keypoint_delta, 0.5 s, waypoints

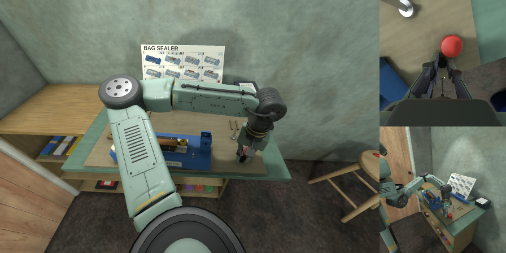R 202 481 298, 1 100 0, 90 -1 -44, 17. Base. Camera 519, 0 73 69, 100 0 0

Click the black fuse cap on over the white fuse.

R413375491508500497492500505 B500500500
